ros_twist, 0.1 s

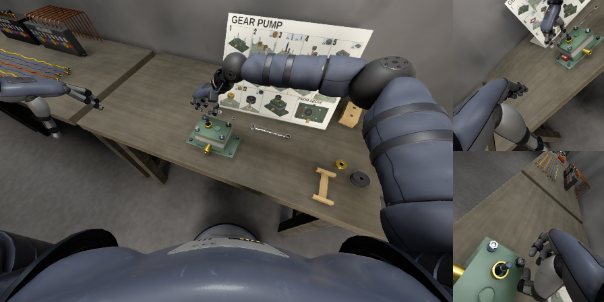R 558 90 965, -1 1 -100, 39 92 0, 12, tips 18 28 106, 17 66 108, 7 43 71, -10 41 61, -22 39 56. L 400 400 1093, 0 0 -100, -87 50 0, 96, tips 15 12 123, 21 -106 124, 4 -106 125, -13 -107 122, -28 -104 102. Base. Head 1 58. Camera 118 2 1405, 52 1 -85, 2 -100 0

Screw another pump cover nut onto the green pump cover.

right_twist: {linear: {x: 0.106, y: -0.142, z: -0.051}, angular: {x: 0.00, y: 0.00, z: -0.62}}
right_gripper: {position: 0.012}
right_thumb: {thumb_x: 0.000, thumb_y: 0.000, thumb_z: 0.000}
right_index: {index_x: 0.000, index_y: 0.000, index_z: 0.000}
right_middle: {middle_x: 0.000, middle_y: 0.000, middle_z: 0.000}
right_ring: {ring_x: 0.000, ring_y: 0.006, ring_z: 0.018}
right_little: {little_x: 0.008, little_y: -0.002, little_z: 0.013}
left_twist: {linear: {x: 0.000, y: 0.000, z: 0.000}, angular: {x: 0.00, y: 0.00, z: 0.00}}
left_gripper: {position: 0.096}
left_thumb: {thumb_x: 0.000, thumb_y: 0.000, thumb_z: 0.000}
left_index: {index_x: 0.000, index_y: 0.000, index_z: 0.000}
left_middle: {middle_x: 0.000, middle_y: 0.000, middle_z: 0.000}
left_ring: {ring_x: 0.000, ring_y: 0.000, ring_z: 0.000}
left_little: {little_x: 0.000, little_y: 0.000, little_z: 0.000}
cmd_vel: {linear: {x: 0.000, y: 0.000}, angular: {z: 0.00}}
head: {pan: 0.00, tilt: 0.00}
